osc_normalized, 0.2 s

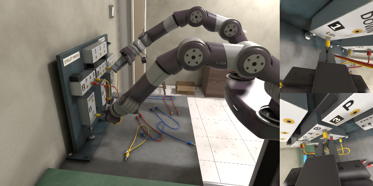R 692 -132 295, 64 49 -59, -1 -76 -65, 18. L 694 73 137, 62 -50 -61, 0 -77 63, 6. Base. Camera 430 777 592, 13 -90 -42, -99 -14 0

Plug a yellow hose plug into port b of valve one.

[-0.002, 0.000, 0.001, 0.000, 0.000, 0.000, 0.61, 0.018, -0.006, -0.019, -0.008, -0.002, 0.005, 1.00, 0.000, 0.000, 0.000]
